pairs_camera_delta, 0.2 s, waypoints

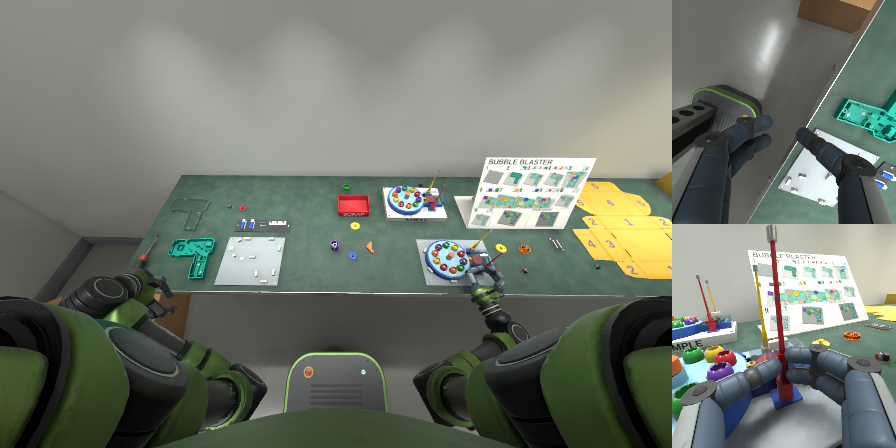R 548 156 824, 37 -76 54, 93 29 -23, 3, tips 0 -11 130, 12 10 131, -12 9 131. L -481 222 641, 0 58 82, -34 -77 54, 25, tips 0 22 146, 12 -21 147, -12 -21 147. Base. Head 0 54. Camera 1565, 0 -58 -81

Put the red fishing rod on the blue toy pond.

R: position x=+0 y=-1 z=+0 rotation rx=-0.1 ry=-0.1 rz=+0.1 grip=+8 thumb thumb_x=+0 thumb_y=-4 thumb_z=+0 index index_x=+0 index_y=+4 index_z=+0 middle middle_x=+0 middle_y=+4 middle_z=+0 | L: position x=+0 y=+0 z=+0 rotation rx=+0.1 ry=+0.3 rz=+0.0 grip=+1 thumb thumb_x=+0 thumb_y=+0 thumb_z=+0 index index_x=+0 index_y=+0 index_z=+0 middle middle_x=+0 middle_y=+0 middle_z=+0 | base forward=+0 left=+0 turn_left=+0.0
